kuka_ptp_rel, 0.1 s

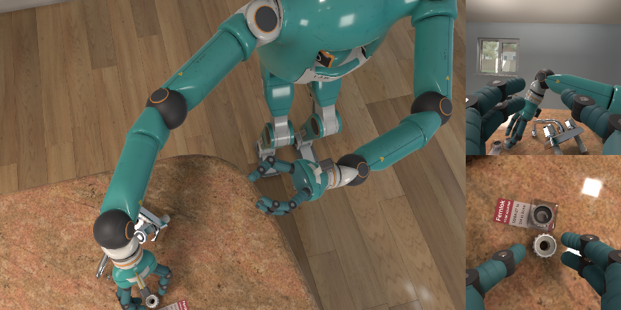R joints 83 78 -34 38 -94 79 -133, 637 -623 950, 45 5 -89, 32 -94 11, 37, tips 0 -27 145, 12 26 146, -12 26 146. L joints 100 7 -53 64 4 15 153, 516 -352 1145, 8 -94 33, -100 -9 0, 37, tips 0 28 145, 12 -27 146, -12 -27 146. Torso joints 401. Camera 752 -471 1895, -39 10 -92, 24 97 1

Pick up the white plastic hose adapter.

R: PTP_REL {A1 0.22, A2 -0.43, A3 -0.13, A4 -0.75, A5 -0.14, A6 -0.23, A7 -0.41}
R: GRIP(37.9)
L: GRIP(37.6)
